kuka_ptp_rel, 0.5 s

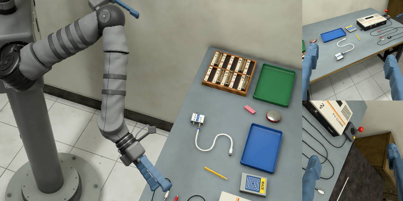R joints 122 -3 123 124 -5 -49 -3, 443 -674 1051, 49 -69 -52, 12 -54 83, 124. L joints 71 49 -57 143 73 -62 -136, 437 -9 1185, 50 -80 -34, -87 -45 -22, 124. Camera 243 -1366 2241, 15 66 -74, 98 -21 2

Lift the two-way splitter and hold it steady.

R: PTP_REL {A1 1.59, A2 -2.75, A3 6.09, A4 -9.41, A5 2.29, A6 36.64, A7 -39.13}
